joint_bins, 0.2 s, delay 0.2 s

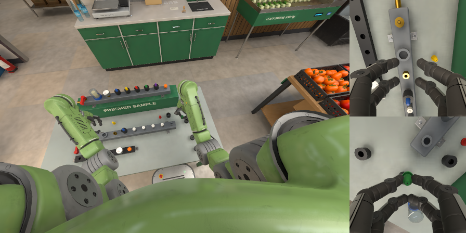R joints -9 -4 31 92 104 165 73, 458 -139 950, 0 -1 -100, 76 65 0, 9, tips 18 -13 146, 18 13 146, -18 6 145, -18 -6 145. L joints 30 -7 57 63 121 146 -96, 451 411 971, 1 0 -100, 99 -12 1, 28, tips 18 22 147, 18 -22 146, -18 -22 146, -18 21 146. Torso joints 804. Base. Head -10 62. Camera 96 -10 1632, 46 -8 -88, -18 -98 0

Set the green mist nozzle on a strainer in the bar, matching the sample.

105 146 112 126 129 126 153 0 128 127 128 128 130 129 128 130 129 128 126 129 128 128 128 128 128 128 128 56 128 128 128 128 128 128 128 128 128 128 128 128 128 128 128 128 128 128
